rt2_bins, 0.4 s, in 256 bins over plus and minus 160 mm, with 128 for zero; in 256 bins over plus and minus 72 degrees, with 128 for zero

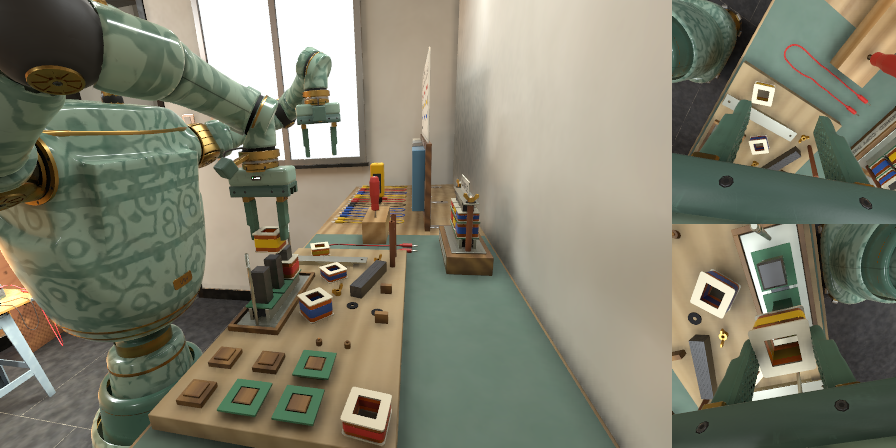R 402 -37 167, 0 0 -100, -100 -1 0, 47. L 419 292 286, 1 0 -100, 93 37 0, 60. Base. Camera 665 -562 348, -24 93 -29, 97 23 -7

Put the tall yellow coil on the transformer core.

0 127 128 126 128 128 128 158 128 128 128 128 128 128 116 128 128 128
